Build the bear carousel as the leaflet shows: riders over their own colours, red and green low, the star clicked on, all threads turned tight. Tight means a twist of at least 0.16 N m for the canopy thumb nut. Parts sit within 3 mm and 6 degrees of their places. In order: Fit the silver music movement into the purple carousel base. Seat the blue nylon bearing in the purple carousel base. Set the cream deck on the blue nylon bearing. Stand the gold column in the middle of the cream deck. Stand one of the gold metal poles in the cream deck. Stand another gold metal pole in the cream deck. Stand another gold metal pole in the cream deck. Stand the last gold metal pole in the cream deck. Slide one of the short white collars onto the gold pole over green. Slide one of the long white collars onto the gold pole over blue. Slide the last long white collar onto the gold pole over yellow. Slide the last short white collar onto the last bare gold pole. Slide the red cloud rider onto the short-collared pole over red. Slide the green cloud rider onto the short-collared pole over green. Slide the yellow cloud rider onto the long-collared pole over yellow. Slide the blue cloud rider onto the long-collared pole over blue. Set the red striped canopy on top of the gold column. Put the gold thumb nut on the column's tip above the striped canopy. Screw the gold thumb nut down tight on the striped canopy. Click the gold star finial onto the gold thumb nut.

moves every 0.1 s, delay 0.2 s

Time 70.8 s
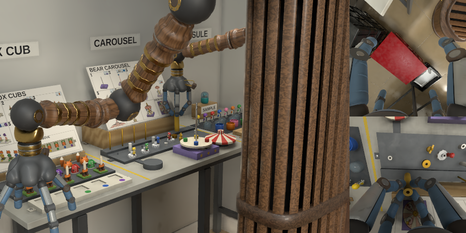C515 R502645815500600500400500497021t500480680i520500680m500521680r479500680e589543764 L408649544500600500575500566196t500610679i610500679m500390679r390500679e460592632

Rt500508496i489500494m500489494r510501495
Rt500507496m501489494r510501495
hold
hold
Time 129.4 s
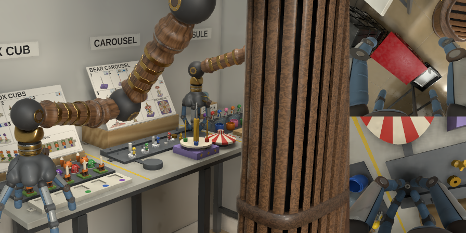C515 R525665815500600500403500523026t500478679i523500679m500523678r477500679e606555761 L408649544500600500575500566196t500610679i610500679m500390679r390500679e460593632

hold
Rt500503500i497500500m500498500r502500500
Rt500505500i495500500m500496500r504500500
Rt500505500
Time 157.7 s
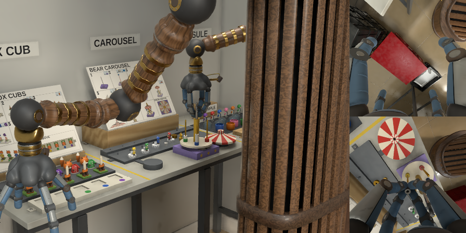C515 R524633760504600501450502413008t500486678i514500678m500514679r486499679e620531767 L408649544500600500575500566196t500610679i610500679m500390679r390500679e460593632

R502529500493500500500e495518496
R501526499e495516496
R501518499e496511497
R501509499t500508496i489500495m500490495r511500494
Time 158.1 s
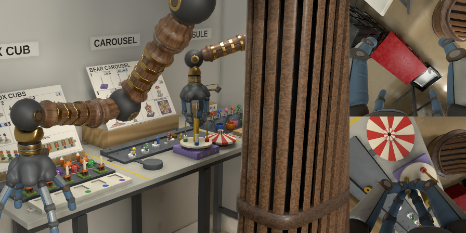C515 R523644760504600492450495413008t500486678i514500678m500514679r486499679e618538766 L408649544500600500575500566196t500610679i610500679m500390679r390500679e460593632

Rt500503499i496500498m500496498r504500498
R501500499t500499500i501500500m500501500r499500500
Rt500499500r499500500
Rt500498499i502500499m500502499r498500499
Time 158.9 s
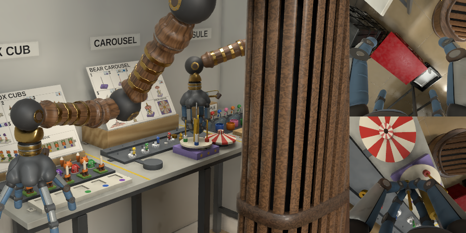C515 R523651760504600491450494413013t500484678i517500678m500517678r484500678e617542765 L408649544500600500575500566196t500610679i610500679m500390679r390500679e460592632

Rt500499500r498500500
Rm500501500
Rt500499501
Ri500500501
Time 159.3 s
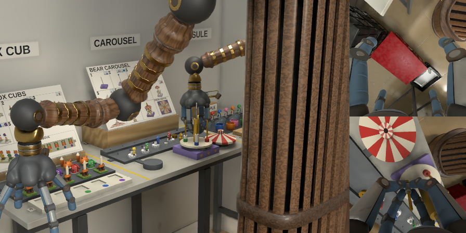C515 R523651760504600491450494413017t500482678i519500678m500518678r482500679e617542765 L408649544500600500575500566196t500610679i610500679m500390679r390500679e460592632

R501497500
R501487499
R500475499
R500464499
R501459499t500497500i503500500m500503501r497500501e502476506
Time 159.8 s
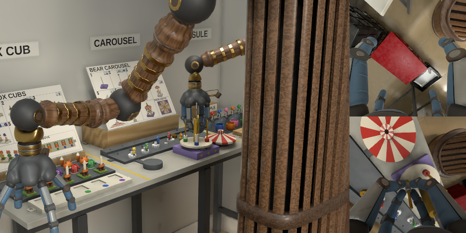C515 R523649760504600491450494413019t500481679i519500679m500519678r481500678e618540765 L408649544500600500575500566196t500610679i610500679m500390679r390500679e460592632

R500466502i504500500m500504501
R497476506500500500500m500503500
R491490513500501500500i502500500
R483501521501502501500
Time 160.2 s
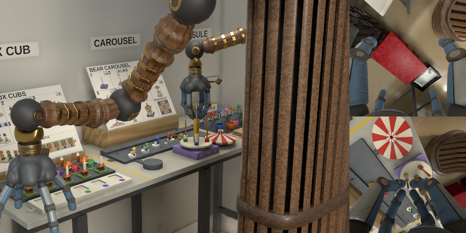C515 R523633761504600492450495413023t500479679i521500679m500521679r479500679e620531767 L408649544500600500575500566196t500610679i610500679m500390679r390500679e460593632

R473512524502502501500
R466520523503503501500e463513500
R460526511504504501500e456515498
R459529499504504501500e456518495
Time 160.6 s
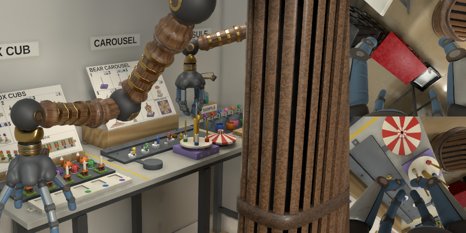C515 R516633769503600493448495415025t500478679i523500679m500522679r478500679e614532768 L408649544500600500575500566196t500610679i610500679m500390679r390500679e460593632

R461528486504503502500e459520493
R467526479504503502500e465519492
R477522479
R486516484503501501500
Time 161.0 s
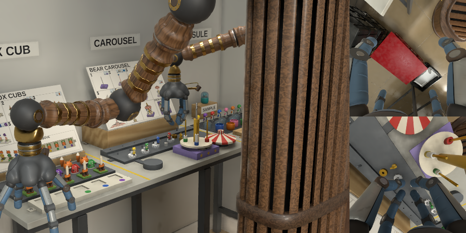C515 R498645770502600497444498417025t500478679i523500679m500522679r478500679e595540766 L407649544500600500575500566196t500610679i610500679m500390679r390500679e460592632

R494508491502501501500
R499502496
hold
hold
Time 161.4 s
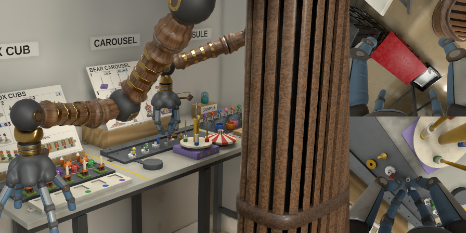C515 R490653764501600500442500419025t500478679i523500679m500522679r478500679e588545764 L407649544500600500575500566196t500610679i610500679m500390679r390500679e460593632

R500514499
R500528499500500501500
R501529499
R502522500e493512494
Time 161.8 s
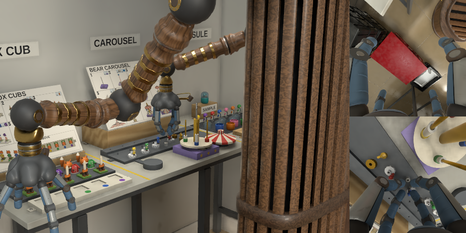C515 R490655764500600500442500419025t500478679i523500679m500522679r478500679e587546763 L408649544500600500575500566196t500610679i610500679m500390679r390500679e460593632

R501514499e493506496
R501507499
hold
R501500499
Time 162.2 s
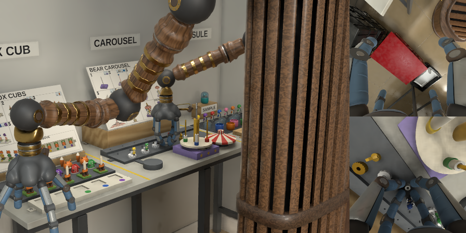C515 R490666764500600500442500419025t500478679i523500679m500522679r478500679e585552761 L407649544500600500575500566196t500610679i610500679m500390679r390500679e460592632

hold
Rt500503500i497500500m500498500r504500500
Rt500505500i495500500m500496500r506501500
Rt500505500i494500500
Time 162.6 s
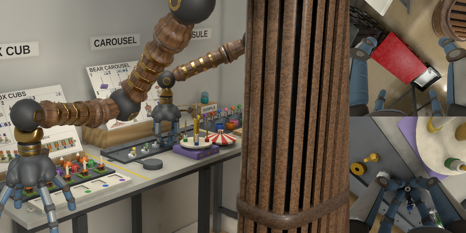C515 R490667764500600500442500419025t500478679i522500679m500522679r478499679e586552760 L408649544500600500575500566196t500610679i610500679m500390679r390500679e460592632

Rt500505500i494500500m500495500r506500500
Rt500505500i494500500m500495500r506500500
Rt500505500i494500500m500495500r506500500
Rt500501500i499500499m500495500r501500499
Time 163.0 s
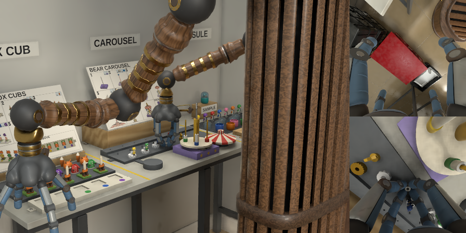C515 R490666764500600500442500419016t500483679i517500679m500519679r484500679e586552760 L407649544500600500575500566196t500610679i610500679m500390679r390500679e460592632

Rt500503498i494500497m500496498r506500497
Rt500507495i489500493m500491494r512500493
Rt500511493i484500490m500487491r517500490
Rt500511494i483499490m500486491r518500490
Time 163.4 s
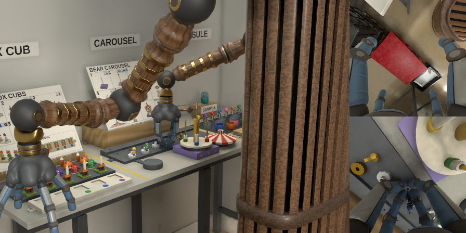C515 R490666764500600500442500419011t500485680i516500680m500515680r485500680e586552760 L408649544500600500575500566196t500610679i610500679m500390679r390500679e460592632

Ri484499491
hold
hold
R502488501
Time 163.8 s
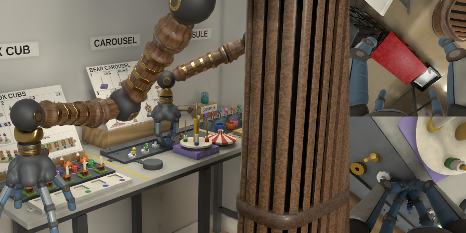C515 R490666764500600500442500419009t500486679i514501679m500514678r486500679e586552760 L407649544500600500575500566196t500610679i610500679m500390679r390500679e460592632

R506476503500502500500
R515467507500511500500
R524463510500521500500e526483510
R530459511500527500500e532481510
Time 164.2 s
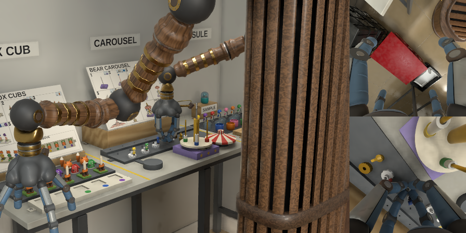C515 R491661764499600500441500420009t500486679i514501679m500514678r486500680e588550762 L407649544500600500575500566196t500610679i610500679m500390679r390500679e460592632

R533457509499530500500e536484507
R535457505499531499500i484498491r517501490e539486504
R536458500499531499500e536485503
R536458495499530499500
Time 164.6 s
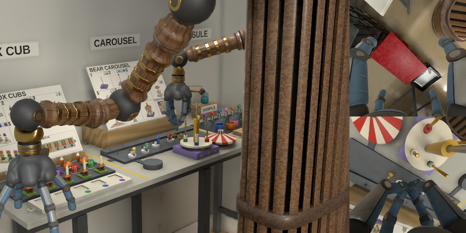C515 R503644769499600501415499447009t500486679i514501679m500514678r486500680e603542766 L408649544500600500575500566196t500610679i610500679m500390679r390500679e460593632

R536459490499530499500
R535462483499531500500
R534468477499530500500e532492495
R530480474499525499500e526498494
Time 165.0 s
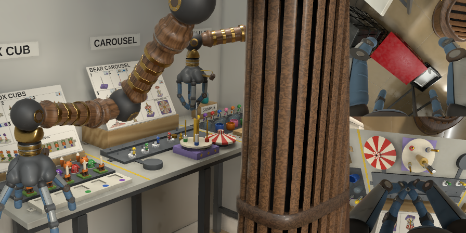C515 R520623766499600501400499497009t500486679i514501679m500514678r486500680e622536766 L408649544500600500575500566196t500610679i610500679m500390679r390500679e460593632

R524492474499521499500i485497492m501487493e519506493
R516508477499520499500e511514493
R510520482499518499500e505520493
R506525489499513499500e502520494
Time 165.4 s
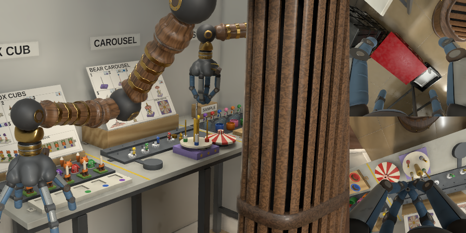C515 R532617756499600501406499534009t500486679i515500679m500514678r486500679e636535763 L408649544500600500575500566196t500610679i610500679m500390679r390500679e460592632

R503522494499507500500e500516495
R502513497
hold
R501499499500500500500
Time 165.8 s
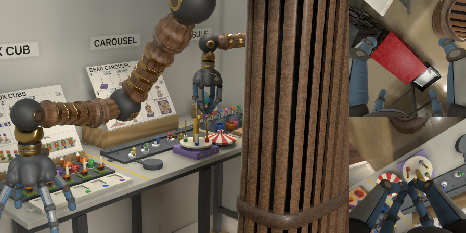C515 R534627751500600500413500550009t500486679i515500679m500515678r487500679e638543760 L408649544500600500575500566196t500610679i610500679m500390679r390500679e460593632

hold
R500500498
R501504493501500500500
R503508488
R503509491
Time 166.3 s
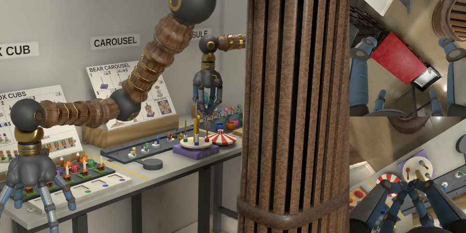C515 R534627751500600500413500550009t500486679i515500679m500515678r487500679e638544760 L408649544500600500575500566196t500610679i610500679m500390679r390500679e460593632

R501508497
R500507499
R500506499
R501505499
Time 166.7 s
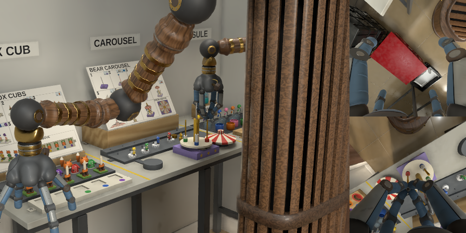C515 R535631748500600500413499550009t500486679i515500679m500515678r487500679e638546759 L408649544500600500575500566196t500610679i610500679m500390679r390500679e460593632

R501504499
hold
hold
hold
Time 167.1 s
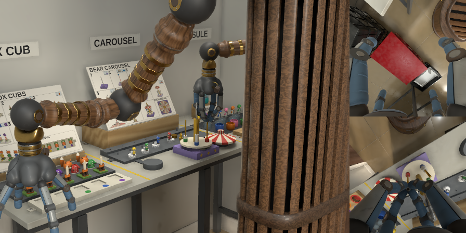C515 R535634748500600500413500550009t500486679i515500679m500515678r487500679e638548758 L408649544500600500575500566196t500610679i610500679m500390679r390500679e460593632

R500508499501501500500
R501518499502501501500
R502525499502500506500e510512491
R502528499502500510500e520516485
R503528499501500507500
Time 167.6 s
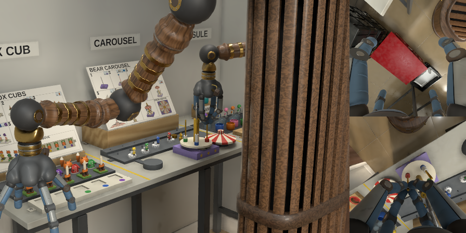C515 R535638748499600502414499550009t500486679i515500679m500515678r487500679e638550757 L408649544500600500575500566196t500610679i610500679m500390679r390500679e460593632

R502526499
R500518499
R500510499t500508496i488499494m500490495r513500493
Rt500503499i496500498m500497498r505500498
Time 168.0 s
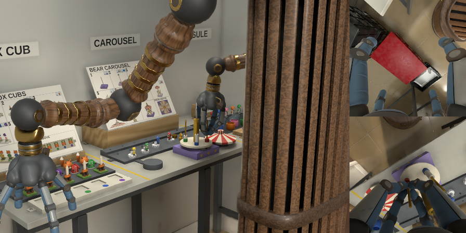C515 R535650748490599503414490550009t500486679i515500679m501515678r487500679e643557752 L408649544500600500575500566196t500610679i610500679m500390679r390500679e460593632

Rt500499500i501500500m500501500r499500500
Rt500499500i501500500m500501500r499500500
R500500499t500498499i502499499m500502499r498500499
Rt500498499i502500499m500502499r498500499
